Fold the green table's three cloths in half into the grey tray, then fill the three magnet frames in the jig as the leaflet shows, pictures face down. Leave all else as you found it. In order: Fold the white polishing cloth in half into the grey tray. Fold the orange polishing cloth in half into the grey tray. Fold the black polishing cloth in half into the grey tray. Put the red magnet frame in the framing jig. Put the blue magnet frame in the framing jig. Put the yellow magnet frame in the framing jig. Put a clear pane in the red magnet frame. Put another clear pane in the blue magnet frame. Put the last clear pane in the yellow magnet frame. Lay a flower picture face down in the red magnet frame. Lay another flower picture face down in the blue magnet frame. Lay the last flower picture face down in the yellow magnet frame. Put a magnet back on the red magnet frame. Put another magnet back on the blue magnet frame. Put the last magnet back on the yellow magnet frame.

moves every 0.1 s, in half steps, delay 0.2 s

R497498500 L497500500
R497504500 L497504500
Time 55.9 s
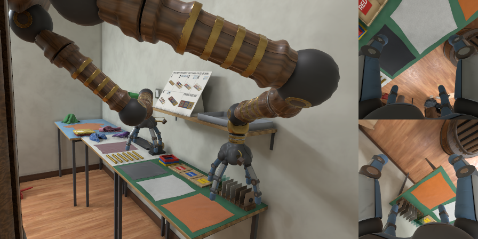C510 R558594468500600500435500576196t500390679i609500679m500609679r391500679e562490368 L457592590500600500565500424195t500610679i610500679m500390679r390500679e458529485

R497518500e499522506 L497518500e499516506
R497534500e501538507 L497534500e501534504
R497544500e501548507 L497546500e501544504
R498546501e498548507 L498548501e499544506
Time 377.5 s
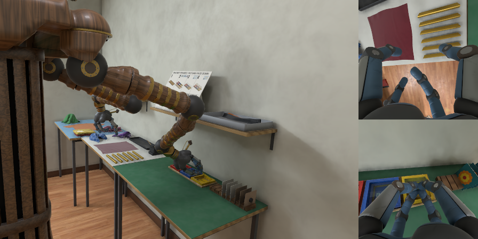C510 R539630599579556524493547412004t500488678i512499678m499512678r488501678e517524509 L372601691512594532594500466123t500583679i570500679m500440679r513500656e437534595

R500498497
hold
hold
R499498496
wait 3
R500498497
R502500496
R502502496
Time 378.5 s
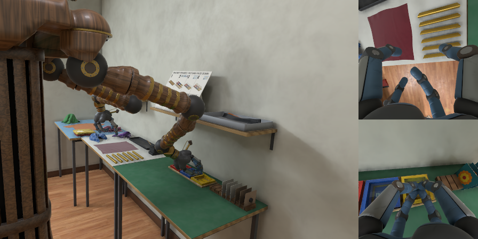C510 R539630599579556524493547412004t500488678i512499678m499512678r488501678e517524509 L372600691512594532594500466123t500583679i570500679m500440679r513500656e437534595

R500504497
R500504497
R500504497
R500506497
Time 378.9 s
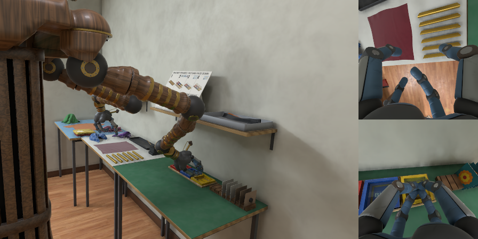C510 R539631598579556524493547412004t500488678i512499678m499512678r488501678e517525508 L372600691512594532594500466123t500583679i570500679m500440679r513500656e437534595

R502506499t499510494i485502491r516496490
R502504499
R502502499
R502502499t499511494
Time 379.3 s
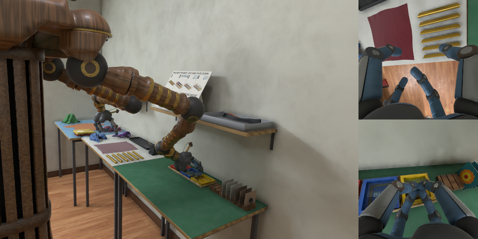C510 R540633599579556524493547412004t500488678i512499678m499512678r488500678e517526509 L372601691512594532594500466123t500583679i570500679m500440679r513500656e437534595

R500502500t499511494
R500502500t499511494
Rt499511494
R500498497t499511494
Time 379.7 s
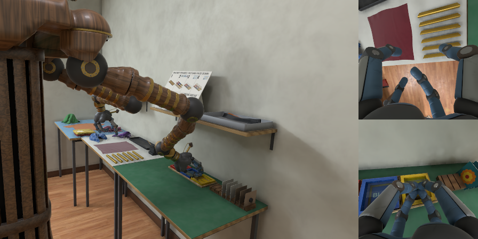C510 R540633599579556524493547412004t500488678i512499678m499512678r488500678e516526509 L372601691512594532594500466123t500583679i570500679m500440679r513500656e437534595

Rt499511494
Rt499511494
Rt499510494
Rt499510494
Rt499508495i489501493m500488493r513497492
Rt500503499i496500498m500496498r504499498
Rt500499500i501500500m500501500r499500500
Rt500499500i501500500m500501500r499500500
Rt500498500i502500500m500502500r499500500
Rt500498500i502500500r498499500
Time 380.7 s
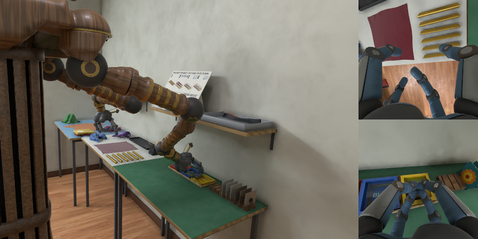C510 R540633599579556524493547412008t500486679i513499678m499514679r486501679e516526509 L372600691512594532594500466123t500583679i570500679m500440679r513500656e437534595

Rt500496499i504501499m501504499r496499499
hold
Rt500498500i502500500
Rm500501500r500500501
hold
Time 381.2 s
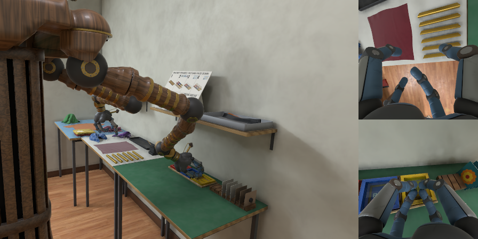C510 R540633599579556524493547412015t500482678i517500677m499517678r483500678e516526509 L372601691512594532594500466123t500583679i570500679m500440679r513500656e437534595

Rr501500500
hold
hold
R498496497
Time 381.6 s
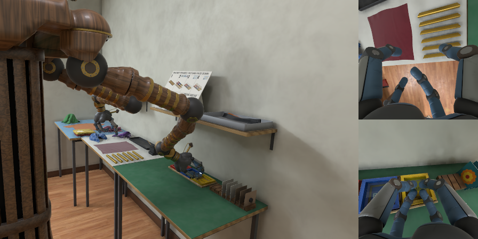C510 R540633599579556524493547412016t500482679i517499678m499517678r483500678e516526509 L372601691512594532594500466123t500583679i570500679m500440679r513500656e437534595

R495494494e498496507
R495494494
R494494495
R492494493
R492494493
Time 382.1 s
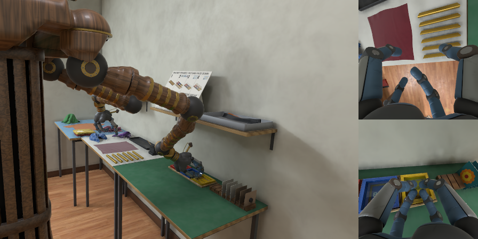C510 R539633598579556524493547412016t500482679i517499678m499517678r483500678e516525509 L372600691512594532594500466123t500583679i570500679m500440679r513500656e437534595

R494496492
R494500492
R492504493
R494506495
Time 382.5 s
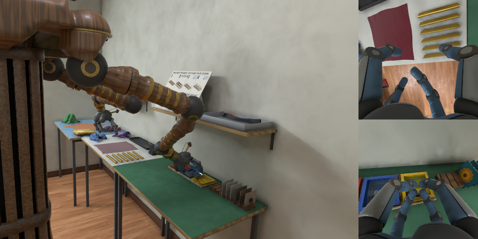C510 R538632597579556524493547412016t500482679i517499678m499517678r483500678e517525509 L372601691512594532594500466123t500583679i570500679m500440679r513500656e437534595

R495506496
R496508495
R496508495
R496508495
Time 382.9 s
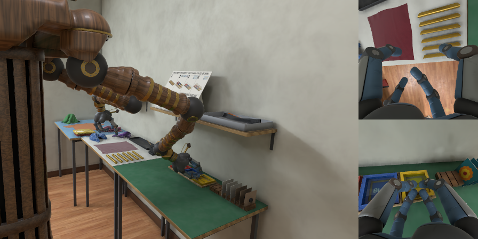C510 R537634596579556524493547412016t500482679i517499678m499517678r483500678e516526509 L372601691512594532594500466123t500583679i570500679m500440679r513500656e437534595

R496508495
R495506494
R492504493
R492502493
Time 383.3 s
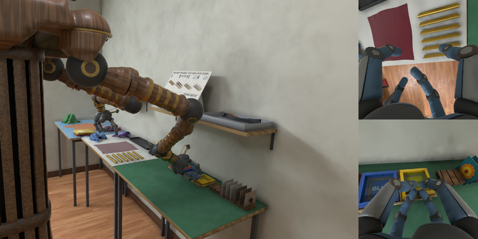C510 R536636596579556524493547412016t500482679i517499678m499517678r483500678e516528509 L372601691512594532594500466123t500583679i570500679m500440679r513500656e437534595

R492498493
R494496492
R494496492
R495496494i501501501m500501501r499500501
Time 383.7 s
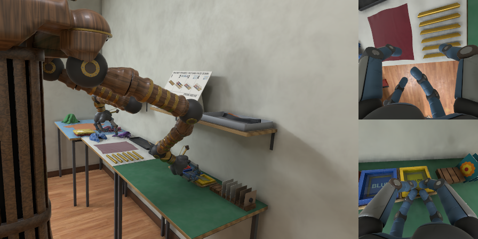C510 R534636595579556524493547412016t500482679i517499678m499517678r483500678e516528509 L372601691512594532594500466123t500583679i570500679m500440679r513500656e437534595

Rt500499500
Rr499500501
R499498498i501500500r499500500
hold
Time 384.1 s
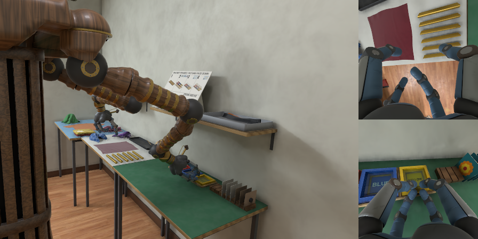C510 R534636594579556524493547412018t500481679i518500679m499519679r482500679e516528508 L372601691512594532594500466123t500583679i570500679m500440679r513500656e437534595

Rm501500500
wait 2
R498492491501502502500
R497486487504502502500
R500480480511504501500
R501480472518506504500
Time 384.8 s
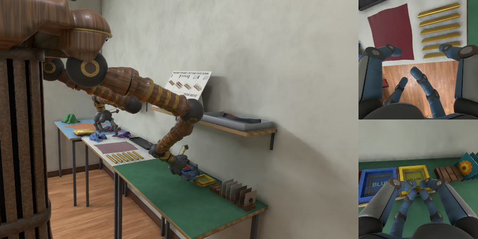C510 R533635593579556524492548413018t500481679i519500679m500519679r481500679e517527507 L372601691512594532594500466123t500583679i570500679m500440679r513500656e437534595

R505482468524508504500
R510486467526510505500
R511490469528512506500
R511492471529512505500
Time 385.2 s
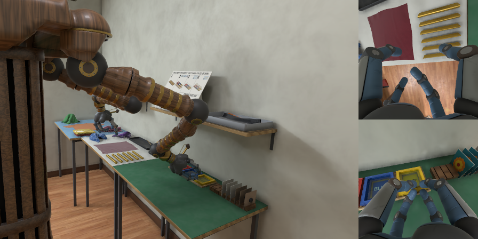C510 R534631587579555528485561422018t500481679i519500679m500519679r481500679e522527498 L372600691512594532594500466123t500583679i570500679m500440679r513500656e437534595

R512492473529512505500
R512494473529512505500
R514496472529510505500
R512496473529510505500
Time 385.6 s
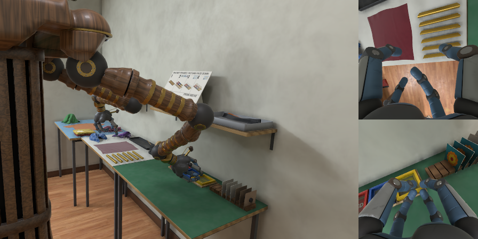C510 R537629581579552533475576440018t500481679i519500679m500519679r481500679e525531487 L372600691512594532594500466123t500583679i570500679m500440679r513500656e437534595

R514496472529512505500
R514498472529512505500
R514500472529510505500
R514500472529510505500
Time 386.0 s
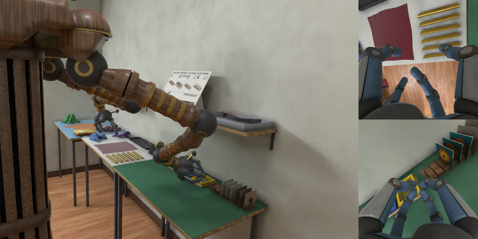C510 R540629576580548537467586460018t500481679i519500679m500519679r481500679e527536475 L372600691512594532594500466123t500583679i570500679m500440679r513500656e437534595

R511500471528512506500
R512500473528512506500
R514502472529510505500
R514504472529510505500e494522459
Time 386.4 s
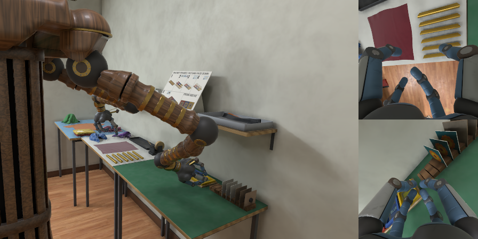C510 R543629570581543540460590483018t500481679i519500679m500519679r481500679e526541464 L372600691512594532594500466123t500583679i570500679m500440679r513500656e437534595

R514504472529512505500
R514504472529512505500
R514504469529510505500
R514504469529510505500
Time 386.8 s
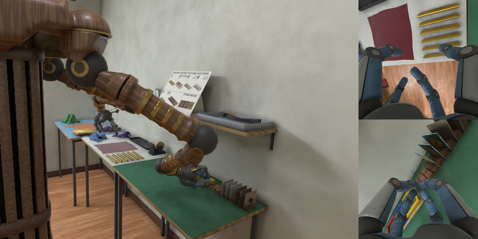C510 R547630564583538542455589507018t500481679i519500679m500519679r481500679e524547455 L372600691512594532594500466123t500583679i570500679m500440679r513500656e437534595

R514506472529512505500
R515508471529512505500
R515508471529510505500
R517506469528510506500
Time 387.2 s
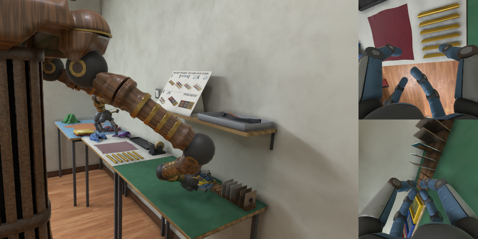C510 R550631558585532542453583531018t500481679i519500679m500519679r481500679e520553445 L372600691512594532594500466123t500583679i570500679m500440679r513500656e437534595

R518508468528512506500
R521508468526512505500
R526510478520508502500
R533508487511504501500
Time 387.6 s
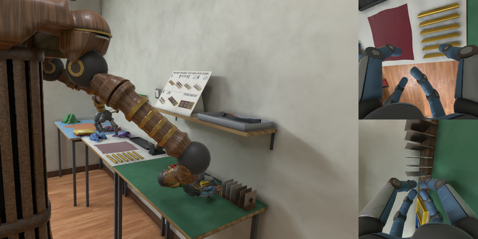C510 R555633551587527541453572551018t500481679i519500679m500519679r481500679e516558437 L372600691512594532594500466123t500583679i570500679m500440679r513500656e437534595

R527504499506502501500
R519502505
R513500510
R513498510500500500500
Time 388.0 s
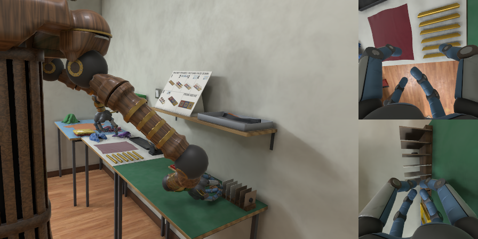C510 R561635550587526541453568556018t500481679i519500679m500519679r481500679e515558436 L373600691511594532594500466123t500583679i570500679m500440679r513500656e437534595

R512498509
R511498507
R511498507
R509498508
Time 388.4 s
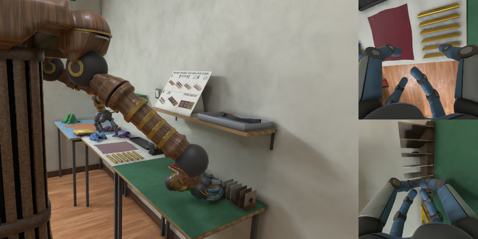C510 R564635552587526541453568556018t500481679i519500679m500519679r481500679e515558438 L372600691511594532594500466123t500583679i570500679m500440679r513500656e437534595

R508498507
R505498504
R504496502
hold
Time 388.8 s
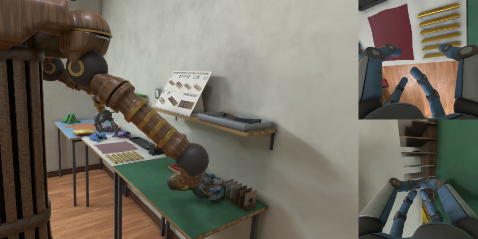C510 R566635554587526541453568556018t500481679i519500679m500519679r481500679e516558440 L372600691511594532594500466123t500583679i570500679m500440679r513500656e437534595

R500498500
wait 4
R497498500
hold
R497498500
hold
hold
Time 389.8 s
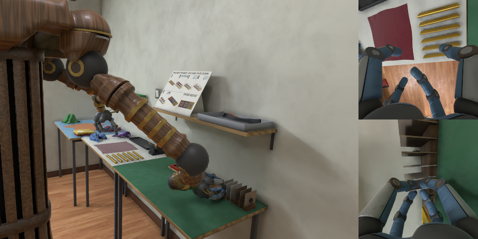C510 R566635554587526541453568556018t500481679i519500679m500519679r481500679e516558440 L372600691511594532594500466123t500583679i570500679m500440679r513500656e437534595

R499498498500498500500t500505500i495500500m500495500r505500500
R499498498500496500500
R499498498500494500500t500505500i495500500m500495500r505500500
R500498497500492500500t500505500i495500500m500494500r505500500e510486500
R500498497500490500500t500505500i499500500m500495500r505500500
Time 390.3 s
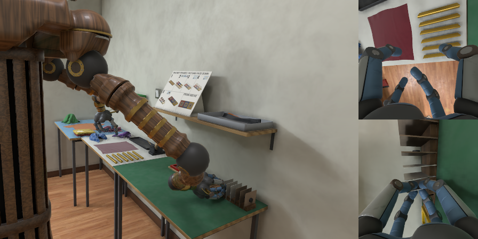C510 R566635554586526543452568555009t500486679i515500679m500514679r485500679e516557439 L372600691511594532594500466123t500583679i570500679m500440679r513500656e437534595

R499498498500488500500t500501500i498500499m500498499r502500499
R499498498500490500500t500504497i492500495m500492495r508499495
R500498497500492500500t500509494i485500491m500486491r514499491
R500498497500494500500t500512492i481500488m500482488r518499488
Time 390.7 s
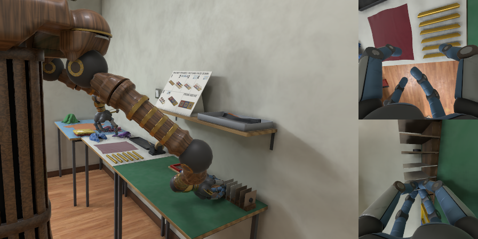C510 R566635554583526550448568551005t500488679i513500679m500512679r487500679e519553437 L372600691511594532594500466123t500583679i570500679m500440679r513500656e437534595

R499498498500496500500i483501490m500483489r517500489
hold
Rr515499491
Ri485501491
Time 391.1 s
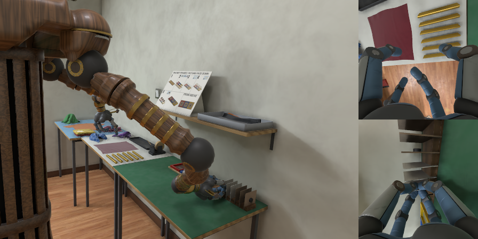C510 R567635554581526552446568549002t500489678i511499678m500511678r489500678e519552436 L372600691511594532594500466123t500583679i570500679m500440679r513500656e437534595

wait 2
R497488500
R496476498
R493464498
R490454503500498500500
R476456521493496498500
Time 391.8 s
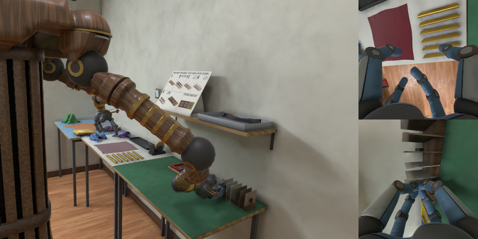C510 R566633554581526552446568549002t500489678i511499678m500511678r489500678e520551435 L373600691511594532594500466123t500583679i570500679m500440679r513500656e437534595

R463466541486496495500
R455478553485496494500e513490556
R453484557484494495500
R454488558479492493500
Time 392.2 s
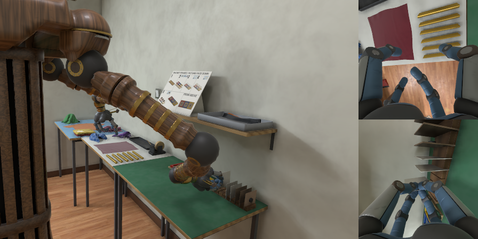C510 R560624560580528553446572543002t500489678i511499678m500511678r489500678e523546440 L372600691511594532594500466123t500583679i570500679m500440679r513500656e437534595

R456490557477492493500
R459490555474492492500
R462490552471490492500
R464492548471490492500
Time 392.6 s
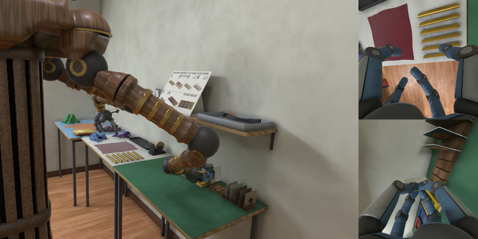C510 R551622573579533552448581528002t500489678i511499678m500511678r489500678e525544454 L372600691511594532594500466123t500583679i570500679m500440679r513500656e437534595

R464494545471490492500
R468494543471490492500
R472494542471490492500
R472494539471490492500e498472572
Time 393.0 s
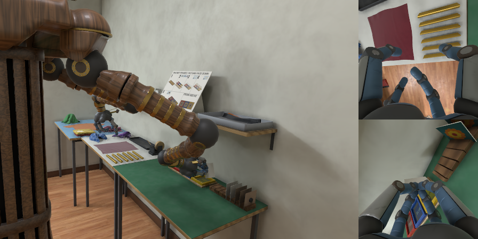C510 R543621583577539550452588504002t500489678i511499678m500511678r489500678e526539468 L372600691511594532594500466123t500583679i570500679m500440679r513500656e437534595

R472494539471490492500
R472496539471490492500
R472496539471490492500
R472496542471492492500
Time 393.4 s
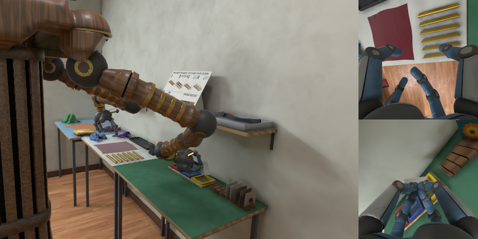C510 R538620591576544547458589484002t500489678i511499678m500511678r489500678e526534480 L372600691511594532594500466123t500583679i570500679m500440679r513500656e437534595

R470496543471492492500
R472498545471490492500
R470498546471490492500
R467498549471490492500
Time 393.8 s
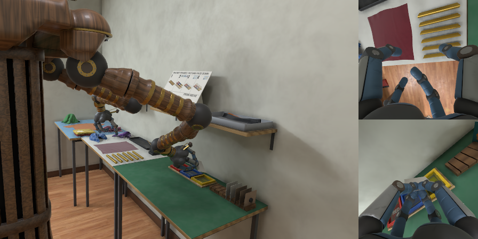C510 R531620602576550542467585459002t500489678i511499678m500511678r489500678e521529498 L372600691511594532594500466123t500583679i570500679m500440679r513500656e437534595

R466500551471490492500
R466502554472490494500
R464502558472490494500e448492576
R463502559474492492500e439492578
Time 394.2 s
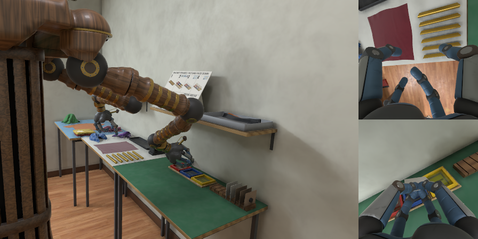C510 R524621613576554536476575438002t500489678i511499678m500511678r489500678e513526514 L372600691511594532594500466123t500583679i570500679m500440679r513500656e437534595

R463504559474492492500
R464506561477492493500t500511493i486501492m501484490r515498491
R464510561478492494500
R464512558479492496500
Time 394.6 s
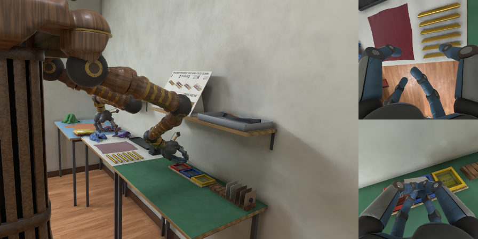C510 R516622627578556529485562423002t500489678i511499678m500511678r489500678e498525530 L372601691512594532594500466123t500583679i570500679m500440679r513500656e437534595

R467514556482492496500
R471518548486494495500
R477518538492496496500
R484516525496496498500
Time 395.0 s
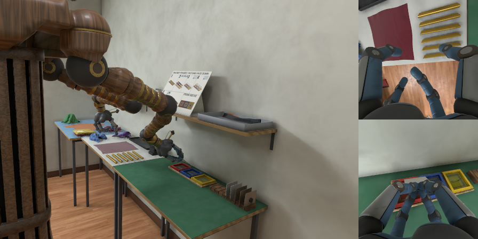C510 R510625639578557525490550414002t500489678i511499678m500511678r489500678e485528539 L372601691512594532594500466123t500583679i570500679m500440679r513500656e437534594

R492512516
hold
hold
hold
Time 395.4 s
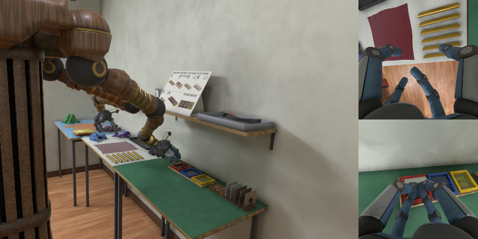C510 R506630646579557523493546412002t500489678i511499678m500511678r489500678e473533544 L372601691512594532594500466123t500583679i570500679m500440679r513500656e437534594

hold
R499498498
R499500498
R499502496
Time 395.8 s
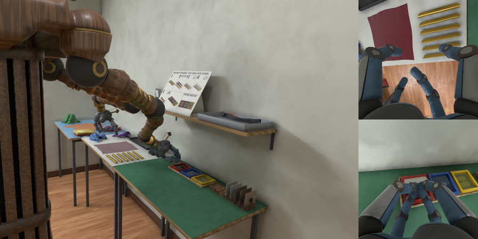C510 R506630646579557524493547412002t500489678i511499678m500511678r489500678e473533544 L372601691512594532594500466123t500583679i570500679m500440679r513500656e437534594

R499502496
R500504497
R500504497
R500504497
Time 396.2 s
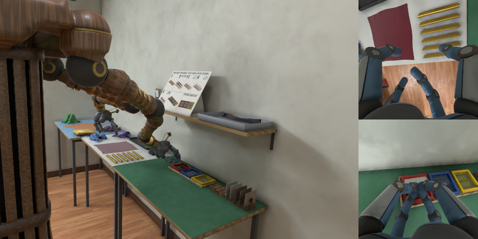C510 R506631646579557524493547412002t500489678i511499678m500511678r489500678e472534544 L372601691512594532594500466123t500583679i570500679m500440679r513500656e437534594

R500504497500502500500
R502504499501502502500
R503504498
R504502499
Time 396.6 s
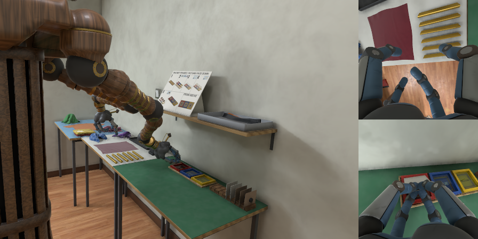C510 R506632647579557523493547412002t500489678i511499678m500511678r489500678e470535544 L372601691512594532594500466123t500583679i570500679m500440679r513500656e437534594

R503502500501502502500
hold
R500498497
hold
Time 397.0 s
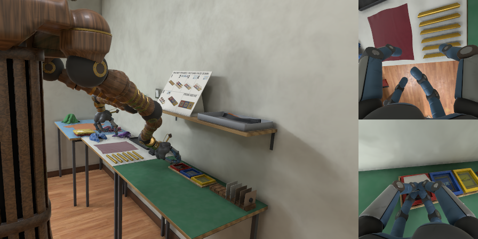C510 R507633647579557523491547412002t500489678i511499678m500511678r489500678e469535545 L372601691512594532594500466123t500583679i570500679m500440679r513500656e437534594

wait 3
Rt500512493i486502492m502484490r515497491
R501498494
hold
hold
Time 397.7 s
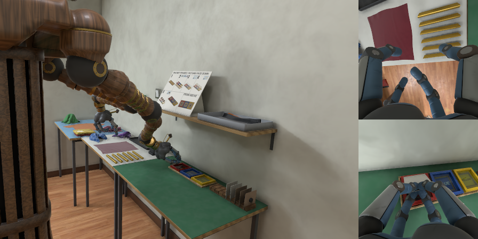C510 R507633647578557523491548412002t500489678i511500678m500511678r489500678e469535545 L372601691512594532594500466123t500583679i570500679m500440679r513500656e437534594

hold
R500494497
hold
R499492496
R498490494
